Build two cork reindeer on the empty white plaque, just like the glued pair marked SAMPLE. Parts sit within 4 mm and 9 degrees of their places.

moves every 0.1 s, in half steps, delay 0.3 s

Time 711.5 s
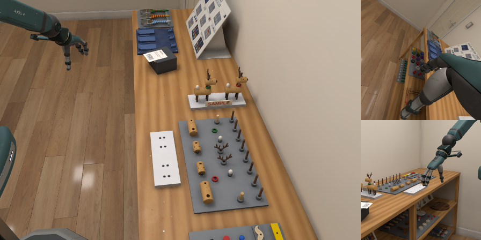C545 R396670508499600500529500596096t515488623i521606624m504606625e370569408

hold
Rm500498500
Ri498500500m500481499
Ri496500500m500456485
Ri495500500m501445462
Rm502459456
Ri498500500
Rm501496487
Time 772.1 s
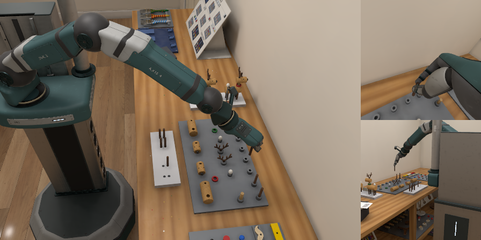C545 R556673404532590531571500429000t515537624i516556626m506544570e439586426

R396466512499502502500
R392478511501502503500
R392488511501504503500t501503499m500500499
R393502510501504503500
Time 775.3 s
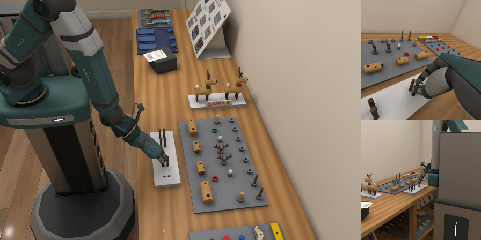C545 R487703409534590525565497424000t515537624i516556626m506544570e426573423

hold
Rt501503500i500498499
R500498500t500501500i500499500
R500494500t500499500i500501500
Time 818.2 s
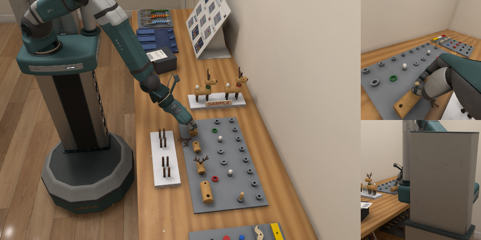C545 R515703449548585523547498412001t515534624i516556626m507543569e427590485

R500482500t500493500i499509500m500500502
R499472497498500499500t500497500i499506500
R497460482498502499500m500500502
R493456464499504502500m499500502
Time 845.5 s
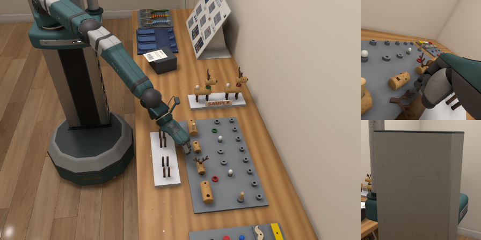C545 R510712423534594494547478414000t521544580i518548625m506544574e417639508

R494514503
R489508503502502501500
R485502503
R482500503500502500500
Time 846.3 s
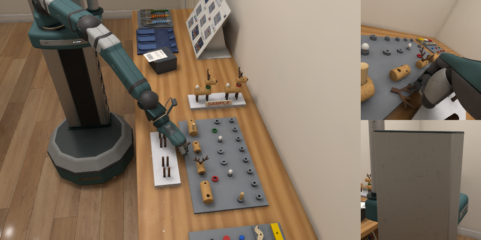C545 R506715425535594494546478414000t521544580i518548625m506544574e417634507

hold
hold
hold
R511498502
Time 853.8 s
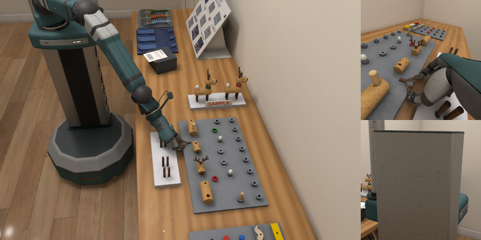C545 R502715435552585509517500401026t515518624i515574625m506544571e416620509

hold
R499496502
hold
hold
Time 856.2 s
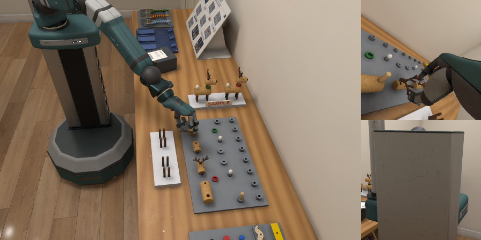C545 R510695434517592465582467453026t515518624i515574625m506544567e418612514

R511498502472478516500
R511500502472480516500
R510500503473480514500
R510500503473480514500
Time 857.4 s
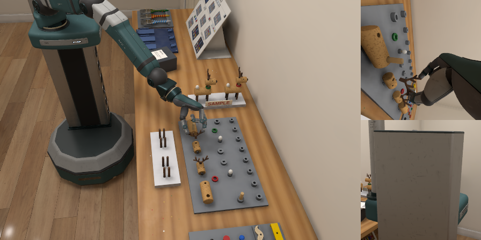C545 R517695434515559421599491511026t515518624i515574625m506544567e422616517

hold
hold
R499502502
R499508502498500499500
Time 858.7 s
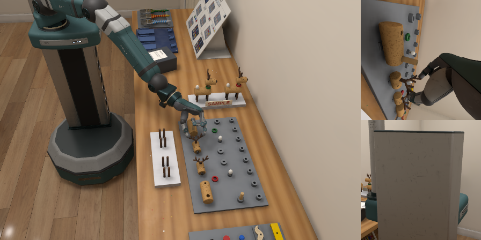C545 R517700434516554417599493515026t515518624i515574625m506544567e423621516

R500504500
hold
hold
Rt500503500i500497500
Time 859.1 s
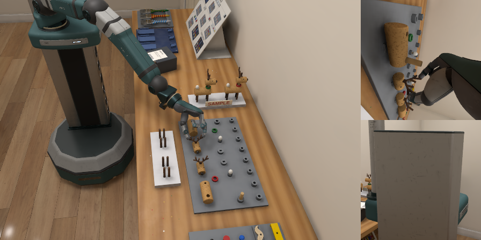C545 R517702434516554417599493515025t515519624i515573625m506544567e423622516

Rt500503500i500497500
Rt500504500i500498501m500500507
Ri500498501
Rt500494500i500508500
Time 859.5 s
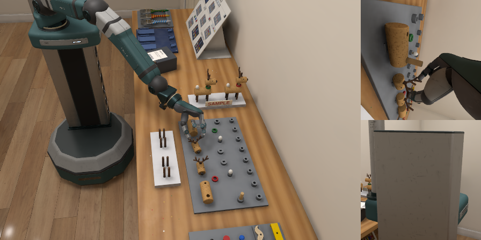C545 R517702434516554417599493515018t516523624i515569625m506544567e423622516

R500498500t500487500i500516499
Ri500516499
R500494500i500507500
R499492502i500500501
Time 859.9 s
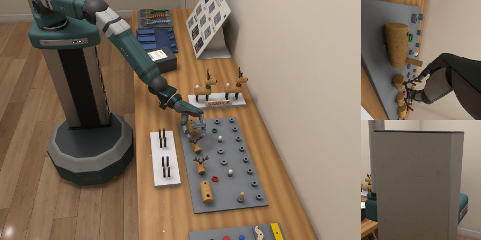C545 R517702434516554417599493515026t516519624i515576625m506544574e423622516

R499482506
R497468512500498500500i500498500
R500446516502500501500
R502424520507500500500
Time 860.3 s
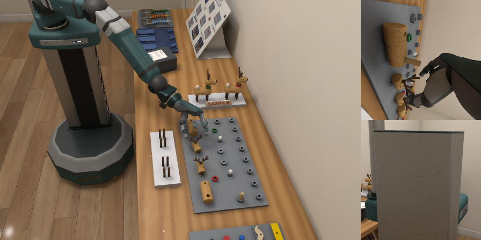C545 R517700435516554417599493515036t516512624i515582626m506544574e423620517

R509416536520504498500
R516420553531506495500
R519434562535508495500
R521448568537510496500
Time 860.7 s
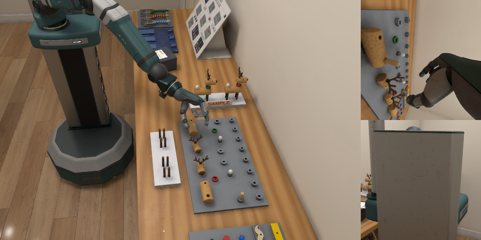C545 R518686440517559421599491514036t516512624i515581625m506544574e421607520

R521460568537510496500
R523466569537512496500
R523472569536512498500
R524474570535514499500
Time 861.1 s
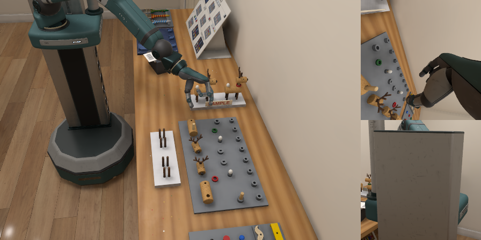C545 R523674457514579440599485503036t516512624i515581625m506544574e420597527

R523478571537514500500
R525480572537516500500
R523484571534516501500
R523488571533518503500
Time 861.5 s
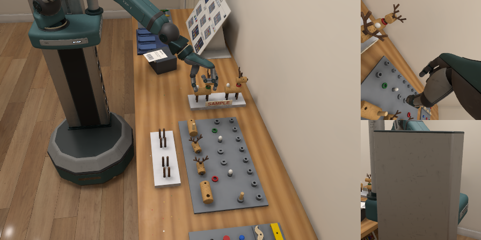C545 R527670470510591459598485491036t516512624i515581625m506544574e421593532

R525488572533518503500
R524490574532520505500
R522492570529520505500
R521496563527518506500
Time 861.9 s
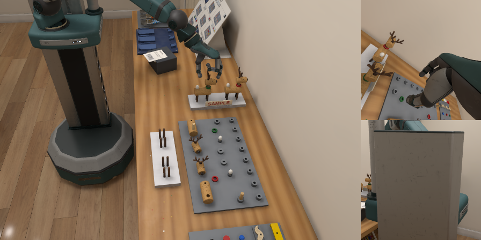C545 R532667486505598481596491475036t516512624i515581625m506544574e424594536

R514498540516512505500
R506500517506504501500
hold
hold
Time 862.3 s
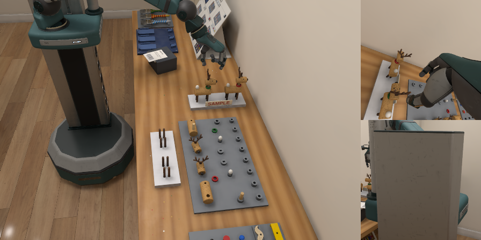C545 R535666499500600500593500462036t516512624i515581625m506544574e427597539

hold
B506500500
B518500500
B532500499
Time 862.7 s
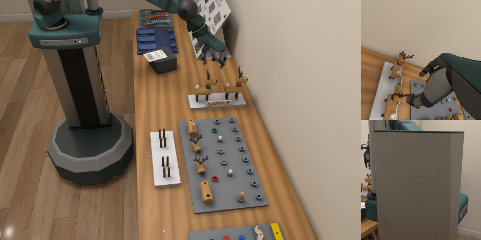C545 R536666499500600500593500462036t516512624i515581625m506544574e427597540

R500502493 B544500499
B553500499
B560500499
B563500499
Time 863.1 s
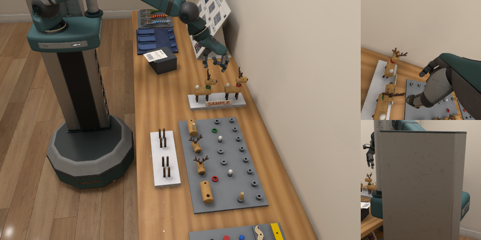C545 R537666487500600500593500462036t516512624i515581625m506544574e428597528

B563500499
B559500499
B553500499
B543500499
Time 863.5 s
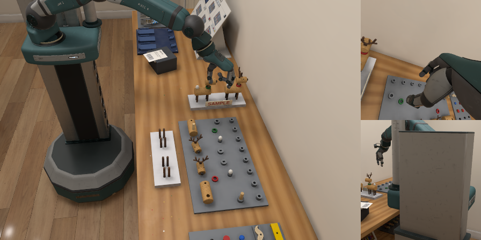C545 R540666461500600500593500462036t516512624i515581625m506544574e431597502

B530500500
B517500500
hold
hold
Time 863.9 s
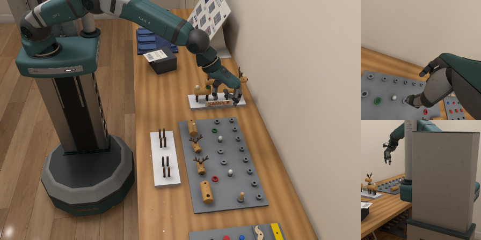C545 R542667442500600500592500462036t516512624i515581625m506544574e434597483

hold
hold
hold
R499520497t500512500i500488500
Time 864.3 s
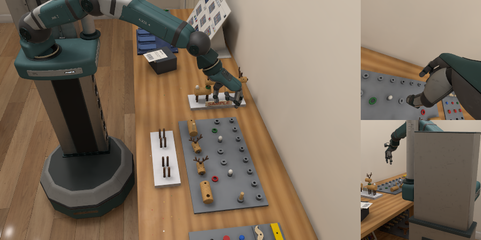C545 R542666441500600500592500462036t516512624i515581625m506544574e434597482

R498544496
R498566492500502500500t500511500i500488500
R498580492t500502500i500495500
R497590494500502500500t499502500i499497500
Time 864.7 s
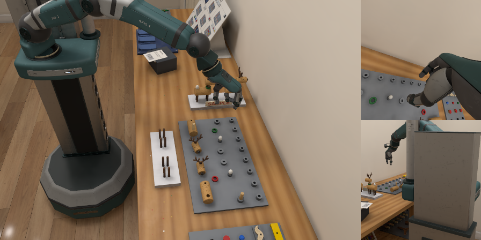C545 R542670440500600500592500462024t516520624i515573625m506544574e434598481

R497596494t499503500
R499590495i500499500
R499578497t500503499i501495499m500500499
R498560499t501500500i500499500m500500501
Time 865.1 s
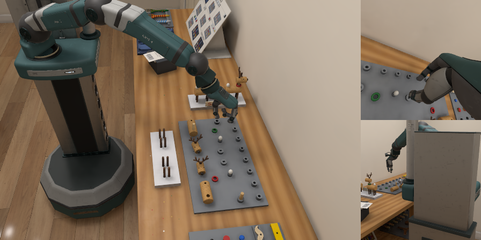C545 R541691439500600500592500461016t515525624i515568625m506544574e437606479

R498546499t500501500m500500501
R498524499m500500501
R500508500
hold
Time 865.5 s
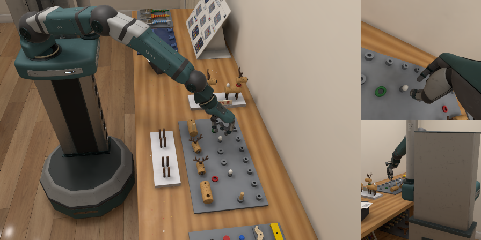C545 R541703438500600500592500461014t515526624i515566625m506543574e440614478

hold
R502516508
R504530516
R504536514500498500500
R501528505
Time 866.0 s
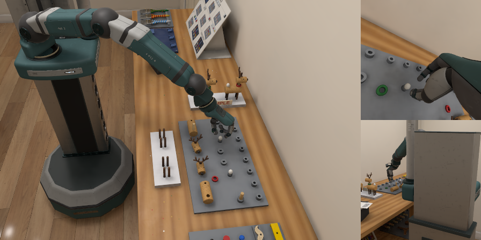C545 R542705439500600500592500461013t515527624i515566625m506543574e440615478

R500516500
R500506500
hold
hold
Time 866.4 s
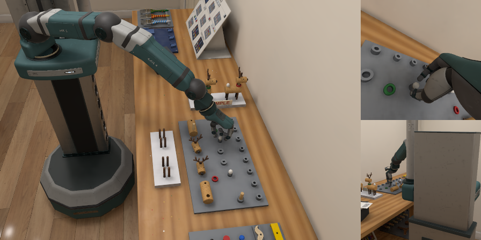C545 R542711441500600500592500462013t515527624i515566625m506543574e441619479

Rt500504500i500495500
hold
Rt500504500i501494500
Rt500504500i501494500
Ri501494500
Rt500504500i501494500
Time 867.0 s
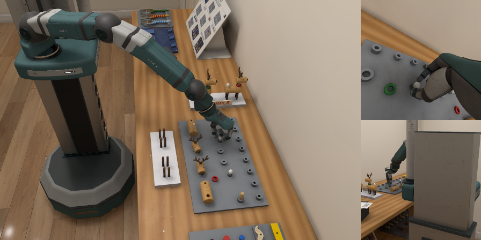C545 R542711441500600500592500462007t515531624i515562626m506543574e441619479

Rt500502499i500496498m500500499
Rt500504499i500496498m500500497
R500490500
R500472500t500507499i501495499m500500497
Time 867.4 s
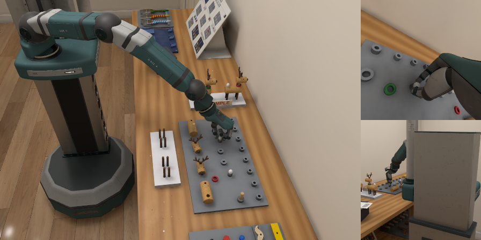C545 R542711441500600500592500462004t515532625i516558626m506544574e441619479

R493452505m500500497
R481438512
R463438527t501505498i501494498m500500497
R439450546502498501500
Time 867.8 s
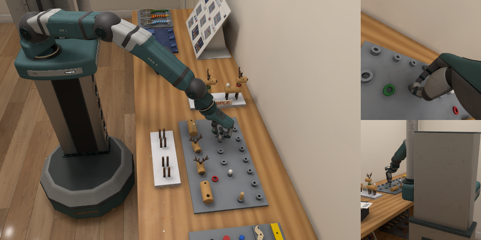C545 R542706441500600500592500462004t515533625i516558626m506544571e440614479

R423468557501496503500
R418484561501496503500
R423500557501496503500
R432512549501496503500
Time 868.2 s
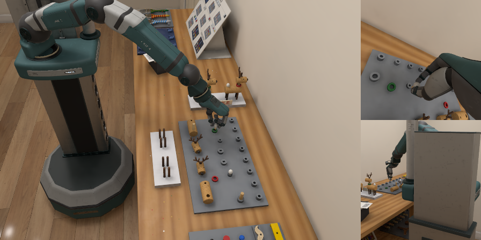C545 R533696448501600500593500462004t515532624i516558626m506544568e433595483

R451520536
R470528524
R483524513
hold
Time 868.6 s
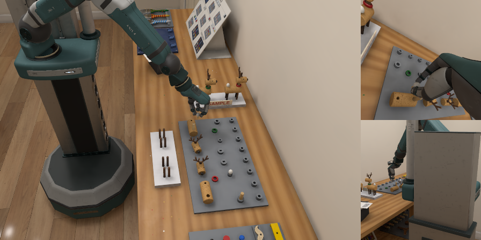C545 R517696458500600500594500465004t516532624i516558626m506544568e427584488

R499502502
hold
R500500500500500500500
R500502500500498500500
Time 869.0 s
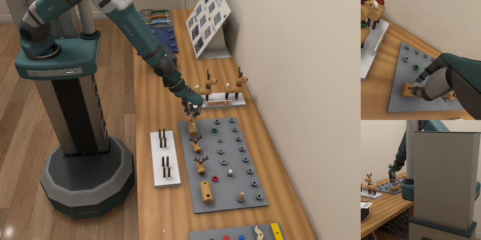C545 R514700461499600501594501465004t516532624i516558626m506544568e428584488

R499506502498498499500
R501510503498496499500
R501512503
R502510501498498499500
R500510500
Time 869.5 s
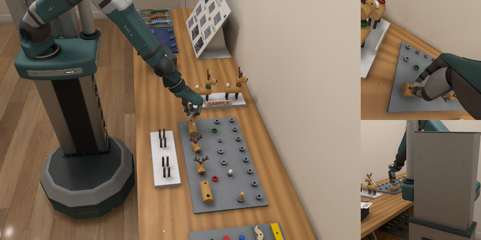C545 R514701461500600500594500467004t516532624i516558626m506544568e428585488

R500510500
R500512500
R500512500
R498510499
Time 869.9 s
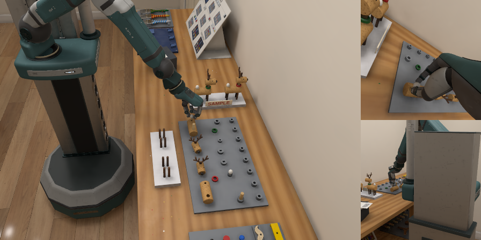C545 R515703461500600499595500468004t516532624i516558626m506544568e429587488

R498508499
hold
hold
hold
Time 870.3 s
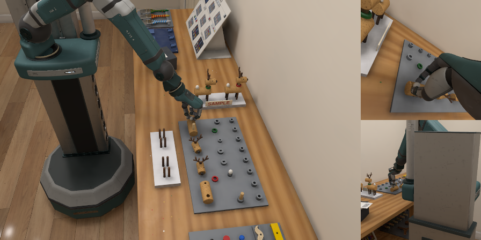C545 R515706461500600499595500468004t516532624i516558626m506544568e430588487

R500500500t500504499i500496499
R500498500t500501500i500499500
R500496500t500499500i500501500
R499492502t500497500i500503500
R500480500t500495500i500505500
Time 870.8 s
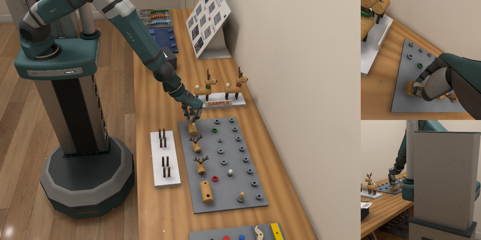C545 R515706461500600499595500468004t516532624i516558626m506544568e430588487

R500464500t500494500i499509500m500500502
R501442503t500498500i499506500m500499504
R502424508m500500505
R507410520502498501500m500499503
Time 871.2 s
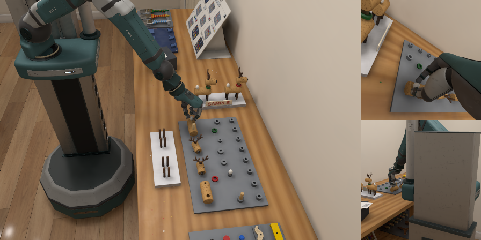C545 R515703461500600499595500468010t515528624i516562626m506544568e429585488

R510404534504498500500m500500502
R518406549504496500500m500500502
R524414562505496499500
R530428573506496497500
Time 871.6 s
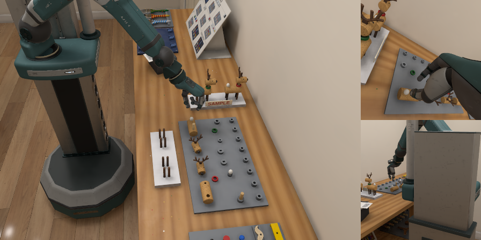C545 R516686464500600500595500469013t515527624i515567626m506543573e422576492

R533438582508496498500
R535450592508494498500
R536462597508494498500
R537474600510494499500
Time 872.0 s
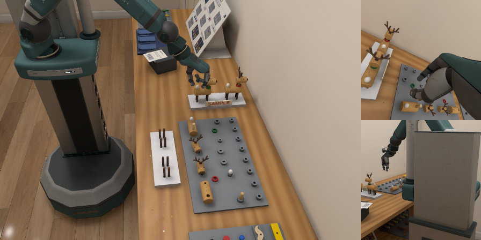C545 R522668480502600505596500472013t515527624i515567626m506543574e418571499

R539484601510496499500
R537498600509496496500
R534512593508496498500
R527528573507496500500
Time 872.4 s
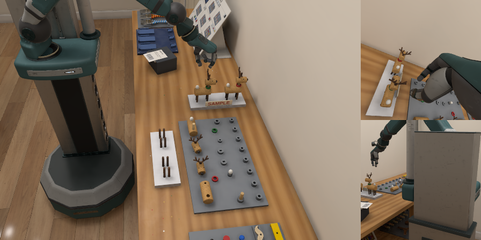C545 R530661500502599511597500475013t515527624i515567626m506543574e420572505

R519536550505498499500
R508526526
hold
R498500503
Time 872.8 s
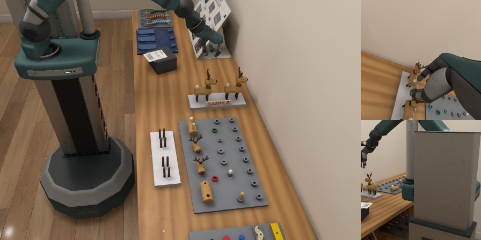C545 R535665515503599516598501478013t515527624i515567626m506543574e425577510

hold
hold
B504500500
B511500500
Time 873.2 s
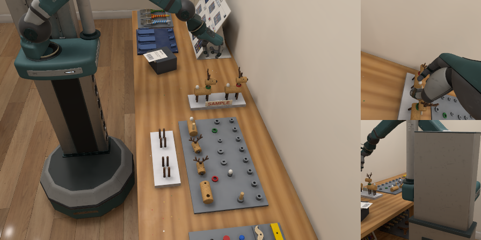C545 R536668517503599517598500478013t515527624i515567626m506543574e426577511

B519500500
R500500496 B527500500
B535500500
B541500500
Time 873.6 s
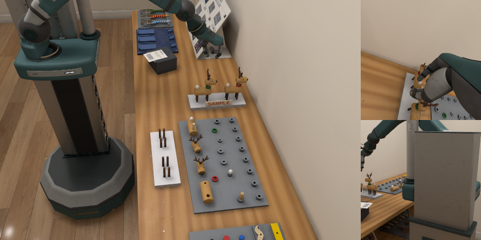C545 R536668513503599517598500478013t515527624i515567626m506543574e426577507

B548500500
B554500500
B559500500
B563500500
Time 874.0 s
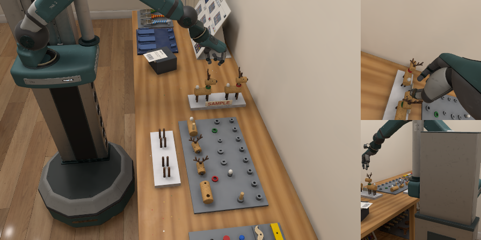C545 R538668499503599517598500478013t515527624i515567626m506543574e428577490

B567500500
B570500500
B572500500
B573500500
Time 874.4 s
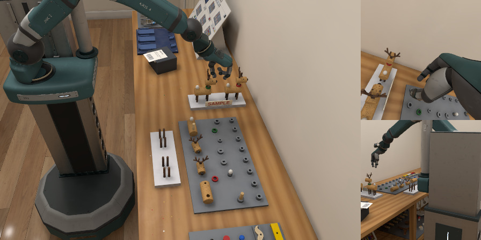C545 R542668470503599517598500478013t515527624i515567626m506543574e431577464

B573500500
B572500500
B571500500
B569500500
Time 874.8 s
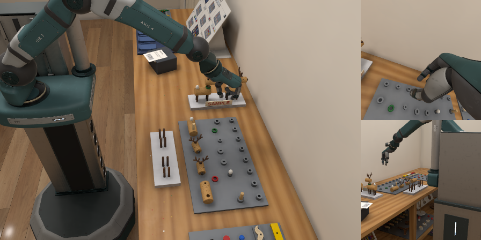C545 R545668439503599517598500478013t515527624i515567626m506543574e435577433

B565500500
B561500500
B557500500
B551500500
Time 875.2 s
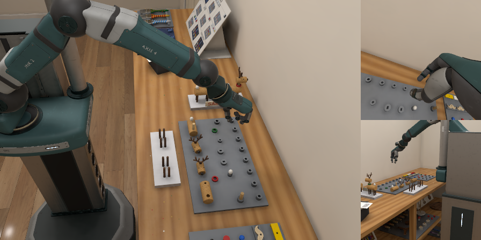C545 R548668413503598517598500478013t515527624i515567626m506543574e439577404

B545500500
B538500500
B531500500
B524500500
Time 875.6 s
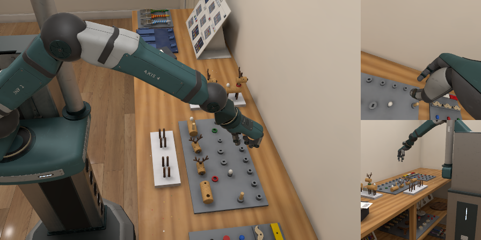C545 R552668388503598517598500478013t515527624i515567626m506543574e441577382

B516500500
B508500500
hold
hold
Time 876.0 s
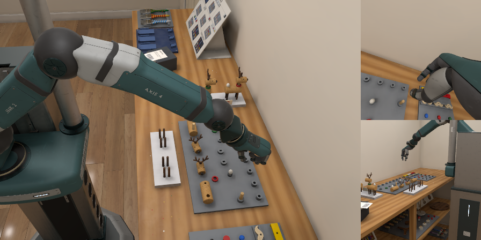C545 R553668377503598517598500478013t515527624i515567626m506543574e443577371

hold
hold
R499518495t500501500i500498499
R498536492500502500500
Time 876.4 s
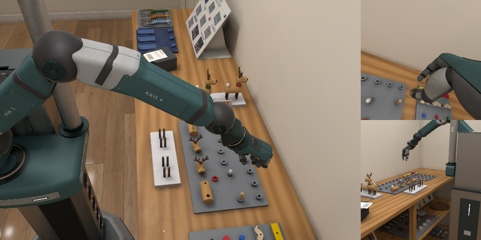C545 R553668377503599517598500478013t515527624i515567626m506543574e443577371

R497556489i500499500
R498568487
R499576490501502498500
R499580490501502498500
